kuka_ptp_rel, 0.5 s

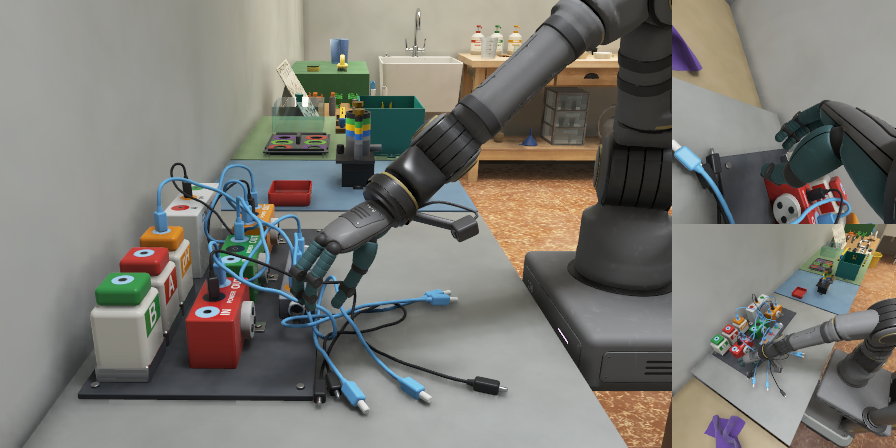R joints -72 16 -47 121 131 13 -137, 492 242 111, 35 4 -94, 73 62 30, 29, tips 13 18 105, 18 60 105, 4 60 105. Torso joints 521. Base. Camera 476 863 415, 0 -94 -33, -100 0 0

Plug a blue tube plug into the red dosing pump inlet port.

PTP_REL {A1 2.82, A2 12.07, A3 2.13, A4 7.65, A5 15.10, A6 27.11, A7 -3.60}
